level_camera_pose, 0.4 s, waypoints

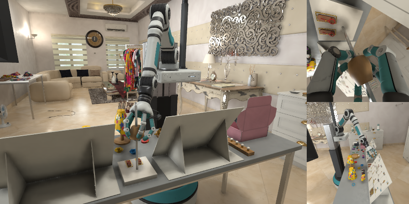R -68 316 677, -17 79 -59, -23 -62 -75, 52, tips 0 -29 146, 33 -11 146, 19 27 147, -23 32 147, -31 -10 146. Base. Camera 493, 0 24 97, 100 -1 0
R483579419483579441477438425052t500500500i500500500m500500500r500500500l500500500 B500500500

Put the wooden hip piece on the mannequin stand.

R483579420483579441477439424062t500489501i506498501m505505500r498502500l492498501
